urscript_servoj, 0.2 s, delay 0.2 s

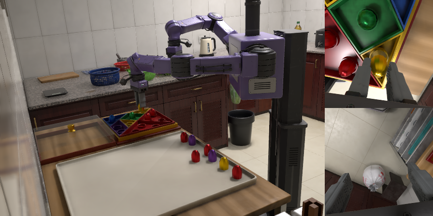R joints 150 61 46 124 85 103 -140, 400 -245 200, 0 0 -100, 36 93 0, 94. L joints 91 -1 86 53 -53 -106 -57, 580 -41 74, 0 0 -100, 57 -82 0, 29. Torso joints 727. Base. Camera 348 1365 502, 8 -95 -31, -99 -6 -8
servoj([2.6110, 1.0616, 0.8026, 2.1555, 1.4803, 1.8058, -2.4456]) # right
rq_move(0) # right
servoj([1.5848, -0.0182, 1.5090, 0.9239, -0.9322, -1.8551, -1.0010]) # left
rq_move(176) # left
set_torso([0.727])
set_base([0.000, 0.000, 0.0000])

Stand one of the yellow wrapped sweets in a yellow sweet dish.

servoj([1.5584, -0.0178, 1.4897, 0.9243, -0.9620, -1.8128, -1.0207]) # left
rq_move(188) # left
set_base([0.000, 0.000, 0.0003])
